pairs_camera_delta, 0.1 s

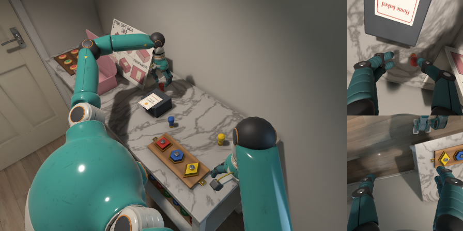R 158 200 575, 6 69 72, -52 -60 61, 126, tips 0 -75 146, 12 74 147, -12 74 147. L -62 -181 1195, 5 70 71, -82 -37 43, 49, tips 0 34 146, 12 -32 147, -12 -32 146. Base. Camera 1702, -6 -69 -72

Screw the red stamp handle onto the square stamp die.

R: position x=+0 y=+0 z=+0 index index_x=+0 index_y=+0 index_z=+0 middle middle_x=+0 middle_y=+0 middle_z=+0 | L: position x=-10 y=-24 z=+28 rotation rx=+0.3 ry=-2.8 rz=-2.9 grip=+1 thumb thumb_x=+0 thumb_y=+0 thumb_z=+0 index index_x=+0 index_y=-1 index_z=+1 middle middle_x=+0 middle_y=-1 middle_z=+1 | base forward=+0 left=+0 turn_left=+0.0
